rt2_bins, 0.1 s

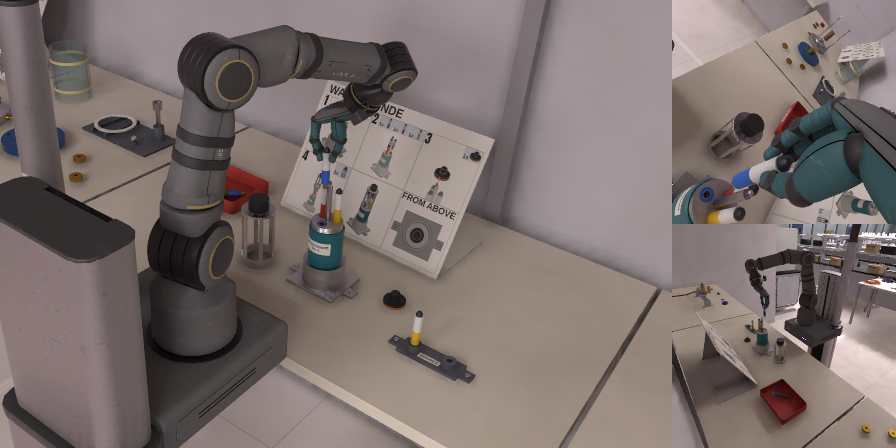R 396 1 286, 0 0 -100, -1 100 0, 7, tips 13 29 104, 21 48 105, 6 48 105. Base. Camera -592 -670 889, 71 46 -53, 58 -81 7

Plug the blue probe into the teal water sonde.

0 128 128 123 130 126 128 255 128 128 128 128 128 128 128 128 128 128 128 128
